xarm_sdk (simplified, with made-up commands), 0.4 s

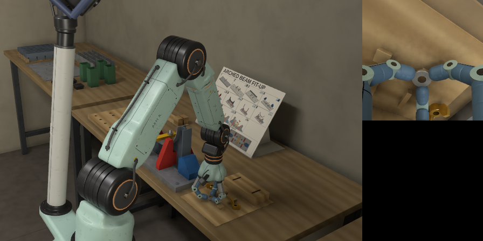R 408 117 870, 0 0 -100, 0 100 0, 21, tips 0 -20 132, 16 9 132, -16 9 132. Base. Camera -413 -840 1706, 53 75 -40, 82 -57 4
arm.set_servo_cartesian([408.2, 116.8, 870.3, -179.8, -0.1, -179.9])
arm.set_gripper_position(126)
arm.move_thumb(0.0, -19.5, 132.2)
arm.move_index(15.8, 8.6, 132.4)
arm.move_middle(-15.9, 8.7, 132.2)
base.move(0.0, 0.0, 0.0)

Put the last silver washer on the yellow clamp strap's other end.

arm.set_servo_cartesian([409.0, 115.8, 876.8, -179.8, -0.1, -179.9])
arm.set_gripper_position(37)
arm.move_thumb(0.0, -17.7, 130.4)
arm.move_index(11.1, 6.2, 129.4)
arm.move_middle(-11.4, 6.2, 130.1)
base.move(0.0, 0.1, 0.0)
